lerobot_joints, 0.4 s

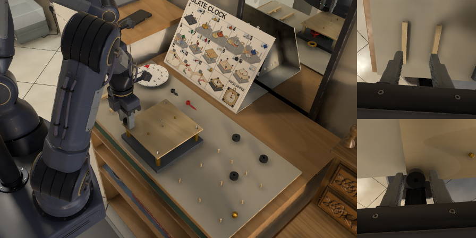R joints -36 30 -4 118 -21 46 49, 344 -41 98, 0 0 -100, 1 -100 0, 38. L joints -12 25 0 103 -23 58 26, 442 162 142, 0 -1 -100, 1 -100 1, 40. Torso joints 480. Base. Camera -46 -748 914, 46 53 -71, 76 -65 1
{"right_j1.pos": -36.0, "right_j2.pos": 29.9, "right_j3.pos": -3.7, "right_j4.pos": 117.7, "right_j5.pos": -21.4, "right_j6.pos": 45.7, "right_j7.pos": 48.9, "right_grip.pos": 34, "left_j1.pos": -12.2, "left_j2.pos": 25.1, "left_j3.pos": 0.1, "left_j4.pos": 103.1, "left_j5.pos": -23.0, "left_j6.pos": 58.1, "left_j7.pos": 26.1, "left_grip.pos": 36, "t1.pos": 480.2, "forward.pos": 0.0, "left.pos": 0.0, "turn_left.pos": 0.0}

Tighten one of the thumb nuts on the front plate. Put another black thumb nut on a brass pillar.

{"right_j1.pos": -34.8, "right_j2.pos": 24.6, "right_j3.pos": -3.1, "right_j4.pos": 114.5, "right_j5.pos": -19.8, "right_j6.pos": 53.6, "right_j7.pos": 45.0, "right_grip.pos": 40, "left_j1.pos": -12.2, "left_j2.pos": 25.1, "left_j3.pos": 0.1, "left_j4.pos": 103.1, "left_j5.pos": -23.0, "left_j6.pos": 58.2, "left_j7.pos": 26.1, "left_grip.pos": 36, "t1.pos": 480.3, "forward.pos": 0.1, "left.pos": 0.2, "turn_left.pos": 0.0}
